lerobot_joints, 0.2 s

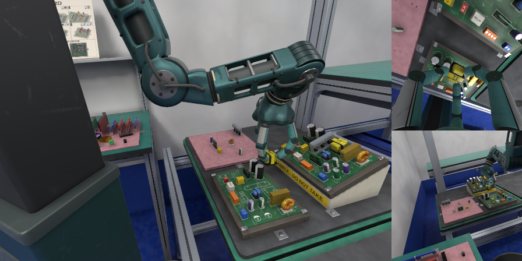R joints 67 11 91 38 -108 85, 271 -295 63, -3 -3 -100, -78 -62 4, 36, tips 0 -26 152, 22 13 152, -23 14 152. Torso joints 828. Base. Camera -208 -304 334, 83 40 -40, 41 -91 -6
{"j1.pos": 66.7, "j2.pos": 10.6, "j3.pos": 90.6, "j4.pos": 38.2, "j5.pos": -107.9, "j6.pos": 85.0, "grip.pos": 24, "thumb_x.pos": 0.0, "thumb_y.pos": -26.3, "thumb_z.pos": 151.8, "index_x.pos": 22.4, "index_y.pos": 12.9, "index_z.pos": 152.0, "middle_x.pos": -23.5, "middle_y.pos": 13.5, "middle_z.pos": 151.9, "t1.pos": 828.2, "forward.pos": 0.0, "left.pos": 0.0, "turn_left.pos": 0.0}

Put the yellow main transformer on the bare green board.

{"j1.pos": 72.2, "j2.pos": 10.3, "j3.pos": 86.1, "j4.pos": 35.5, "j5.pos": -107.6, "j6.pos": 77.4, "grip.pos": 14, "thumb_x.pos": 0.0, "thumb_y.pos": -18.8, "thumb_z.pos": 148.9, "index_x.pos": 12.2, "index_y.pos": 6.4, "index_z.pos": 147.3, "middle_x.pos": -13.4, "middle_y.pos": 7.1, "middle_z.pos": 147.1, "t1.pos": 828.2, "forward.pos": 0.0, "left.pos": 0.0, "turn_left.pos": 0.0}
